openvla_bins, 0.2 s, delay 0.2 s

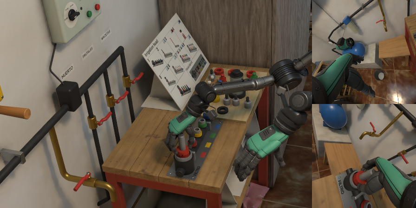R 91 155 1802, 9 84 53, -95 23 -21, 39, tips 14 18 124, 24 72 125, 6 72 126, -10 43 56, -22 41 51. L 276 167 1345, 12 84 54, 98 -18 7, 96, tips 15 12 123, 21 -106 124, 4 -106 125, -13 -107 122, -28 -104 102. Base. Camera 1970, -11 -83 -54

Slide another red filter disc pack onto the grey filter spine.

129 99 122 129 132 131 142 128 126 128 128 131 128 128 131 128 128 126 131 128 126 131 128 128 128 128 128 128 255 128 128 128 128 128 128 128 128 128 128 128 128 128 128 128 128 128 128
